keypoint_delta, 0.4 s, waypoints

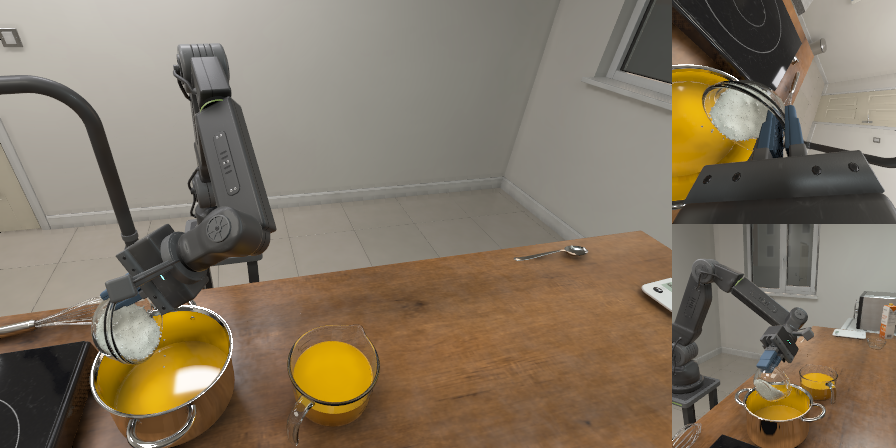R -274 371 369, -85 52 -8, -52 -81 25, 7. Camera 1487, 2 56 83, 100 -4 0

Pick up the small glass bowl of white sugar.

R529523508470443483485451479
